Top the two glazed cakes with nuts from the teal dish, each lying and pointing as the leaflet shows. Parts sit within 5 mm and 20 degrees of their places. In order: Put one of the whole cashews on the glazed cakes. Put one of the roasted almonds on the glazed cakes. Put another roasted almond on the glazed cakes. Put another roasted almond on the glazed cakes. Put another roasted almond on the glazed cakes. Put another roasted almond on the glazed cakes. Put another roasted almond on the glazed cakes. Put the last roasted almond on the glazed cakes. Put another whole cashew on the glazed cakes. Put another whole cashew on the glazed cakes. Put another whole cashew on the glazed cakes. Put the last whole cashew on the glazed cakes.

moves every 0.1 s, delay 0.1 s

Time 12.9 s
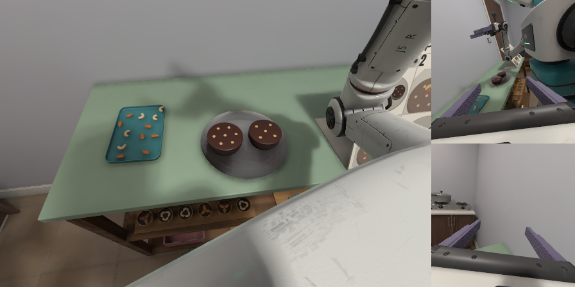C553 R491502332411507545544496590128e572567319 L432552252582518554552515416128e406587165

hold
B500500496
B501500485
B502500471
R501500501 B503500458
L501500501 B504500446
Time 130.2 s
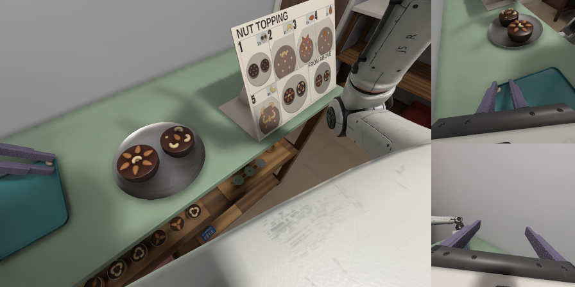C553 R491502332411507545544496590128e573567319 L394604311559576526540500409033e376545222

L497501495e498498496
L498500494e498499494
L498499493
L498500493
L498500494
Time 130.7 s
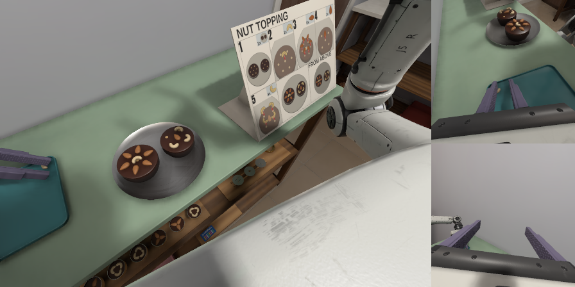C553 R491502332411507545544496590128e573567319 L393604308559577526540500409033e375545219

L498500494
L499500496
hold
L501498500
L501495501
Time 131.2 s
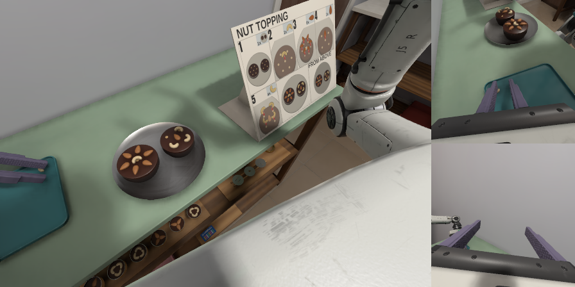C553 R491502332411507545544496590128e573567319 L392604306559576526540500409033e375544217

L499492502500499499500
L498490503501498497500
L497490505503497493500
L496491506504496491500
L495493508505496490500
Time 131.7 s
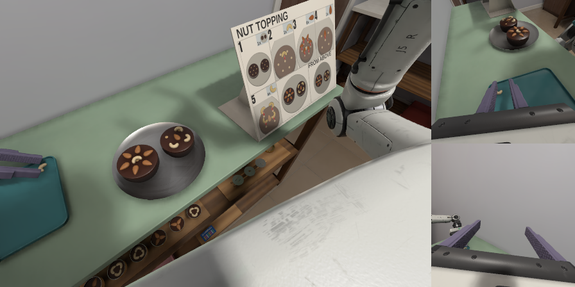C553 R491502332411507545544496590128e573567319 L391600307562573529543500410033e374544217

L495495508506496490500
L496497507505496491500
L497498504503497494500
L498499502502498497500
L499500501
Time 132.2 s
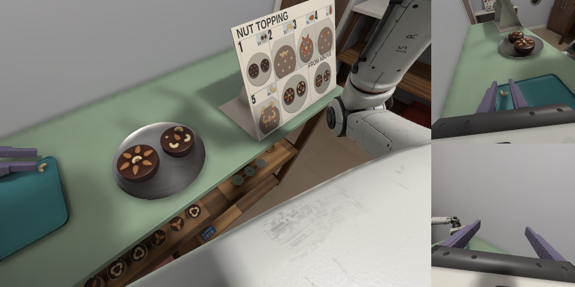C553 R491502332411507545544496590128e573567319 L389597311571558540549500413033e376548218

hold
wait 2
L500502500499503502500
L501503500498506504500
L501503500498508505500
L500504499498509506500
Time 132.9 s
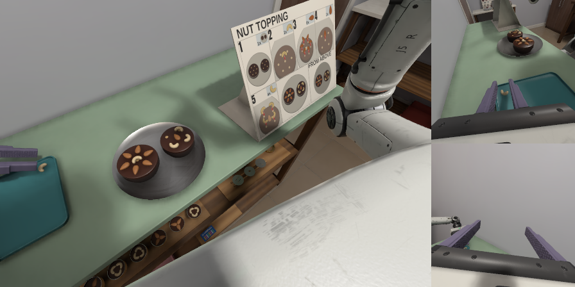C553 R491502332411507545544496590128e573567319 L389598311571560537546500411033e376548220

L500505500497510506500
L500505500497509506500
L500505501498508505500
L500505500498506504500
L500509500499504503500
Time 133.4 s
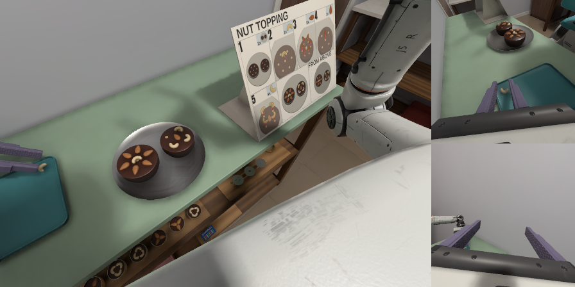C553 R491502332411507545545497589128e573567319 L389600311569568523532500405033e380546232

L500511500
L500510500
L500506500
L500503500
hold
